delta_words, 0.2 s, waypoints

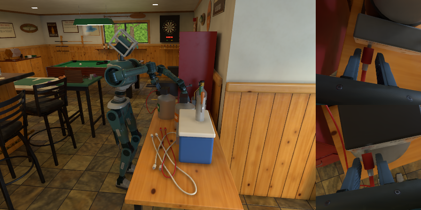R 15 537 1835, 46 88 -13, -26 0 -96, 27. L 319 670 1890, 48 88 -5, -11 0 -99, 27. Base. Camera 1605, 0 36 93, 100 1 0

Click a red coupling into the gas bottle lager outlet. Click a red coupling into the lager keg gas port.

R left 1 tipaway 0 close 27 L away 1 tipaway 0 close 27 B500500500
